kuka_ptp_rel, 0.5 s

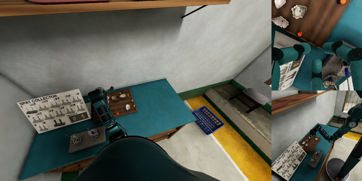R joints -28 23 118 -10 -92 -161, 500 210 239, 14 16 -98, -98 -10 -16, 24, tips 0 -21 152, 17 10 153, -18 10 152. Torso joints 775. Base. Camera 106 -7 825, 64 -6 -77, -10 -100 0

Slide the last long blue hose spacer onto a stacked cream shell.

PTP_REL {A1 8.75, A2 6.79, A3 -19.44, A4 -2.45, A5 16.32, A6 2.77}
GRIP(25.3)
